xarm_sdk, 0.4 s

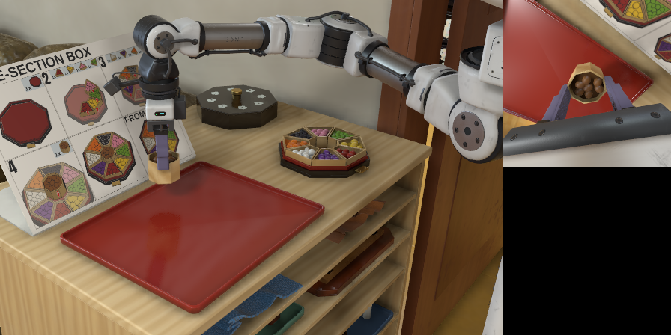R 740 247 111, 0 0 -100, 76 -65 0, 57. Base. Camera -80 922 630, 59 -66 -46, -74 -67 1
arm.set_servo_cartesian([740.1, 246.9, 110.9, -179.9, 0.0, 49.1])
arm.set_gripper_position(443)
base.move(0.0, 0.0, 0.0)

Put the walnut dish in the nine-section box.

arm.set_servo_cartesian([712.6, 127.9, 113.7, -179.7, 0.0, 47.5])
arm.set_gripper_position(409)
base.move(-0.2, 0.1, 0.0)
